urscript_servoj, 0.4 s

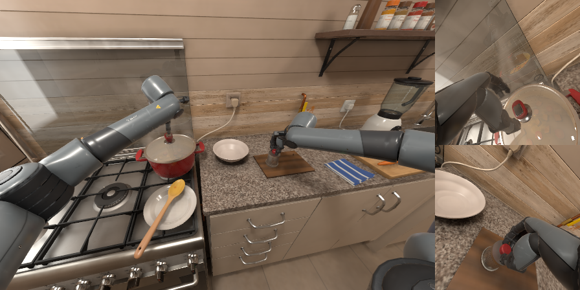R joints 80 96 -94 104 71 -42 52, 618 -450 96, 0 0 -100, 97 -22 0, 16, tips 16 30 123, 25 64 124, 6 60 123, -13 42 57. L joints 84 29 -59 68 44 -82 64, 760 45 227, 12 3 -99, -97 -19 -12, 62, tips 17 -7 124, 27 -86 125, 6 -86 125, -16 -86 121. Torso joints 646. Base. Head -15 34. Camera 135 -23 519, 80 -22 -56, -26 -97 0
servoj([1.4010, 1.6780, -1.6469, 1.8236, 1.2367, -0.7377, 0.9105]) # right
rq_move(213) # right
set_thumb([0.016, 0.030, 0.123]) # right
set_index([0.025, 0.064, 0.124]) # right
set_middle([0.006, 0.060, 0.123]) # right
set_ring([-0.013, 0.042, 0.057]) # right
servoj([1.4721, 0.5102, -1.0300, 1.1886, 0.7663, -1.4318, 1.1144]) # left
rq_move(90) # left
set_thumb([0.017, -0.007, 0.124]) # left
set_index([0.027, -0.086, 0.125]) # left
set_middle([0.006, -0.086, 0.125]) # left
set_ring([-0.016, -0.086, 0.121]) # left
set_torso([0.646])
set_base([0.000, 0.000, 0.0000])
set_head([-0.2630, 0.5947])

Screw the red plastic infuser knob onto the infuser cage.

servoj([1.4410, 1.4887, -1.6595, 1.7778, 1.0694, -1.2916, 1.7884]) # right
rq_move(252) # right
set_thumb([0.020, 0.058, 0.112]) # right
set_index([0.024, 0.048, 0.118]) # right
set_middle([0.006, 0.049, 0.117]) # right
set_ring([-0.013, 0.042, 0.056]) # right
servoj([1.4729, 0.5059, -1.0321, 1.1796, 0.7663, -1.4273, 1.1125]) # left
set_base([0.000, 0.000, -0.0001])
set_head([-0.2613, 0.5947])
